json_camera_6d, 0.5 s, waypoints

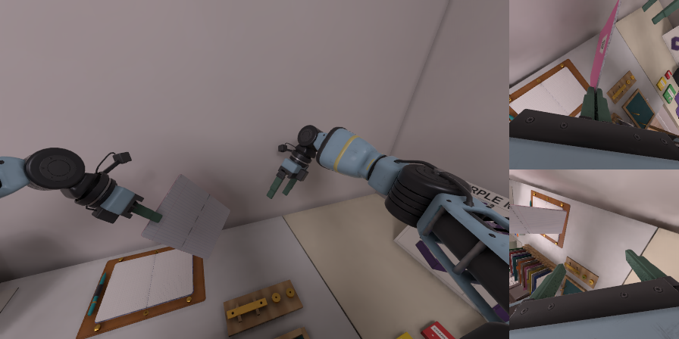R 84 80 643, -47 84 27, 54 3 84, 110. L -246 116 462, 47 56 68, 80 5 -60, 2. Base. Camera 595, 0 -87 -49
{"right": {"position": [0.084, 0.080, 0.643], "rotation": [-0.701, -0.536, 0.471, 0.540, 0.033, 0.841], "gripper": 0.110}, "left": {"position": [-0.246, 0.116, 0.462], "rotation": [0.368, -0.830, 0.419, 0.800, 0.054, -0.598], "gripper": 0.002}, "base": [0.000, 0.000, 0.000]}

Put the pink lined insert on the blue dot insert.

{"right": {"position": [0.084, 0.081, 0.643], "rotation": [-0.701, -0.536, 0.471, 0.540, 0.033, 0.841], "gripper": 0.110}, "left": {"position": [-0.271, 0.121, 0.454], "rotation": [0.096, -0.756, 0.648, 0.873, -0.250, -0.420], "gripper": 0.000}, "base": [0.000, 0.000, 0.000]}
